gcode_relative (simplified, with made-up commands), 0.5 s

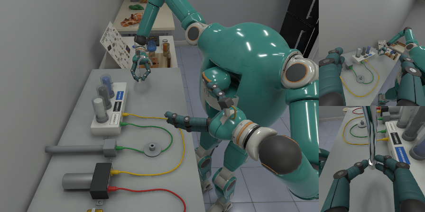R 253 -428 928, 46 66 -59, 81 -59 -2, 14, tips 0 -15 145, 12 15 146, -12 16 146. L 437 150 1204, 2 -100 -7, -97 -3 25, 126, tips 0 75 145, 12 -74 147, -12 -74 147. Base. Camera 767 467 1554, -45 -64 -63, -81 59 -2

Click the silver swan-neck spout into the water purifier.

T1 G91 G1 X57.5 Y-103.2 Z9.1 A0.4 B0.6 C-4.1 S0.0
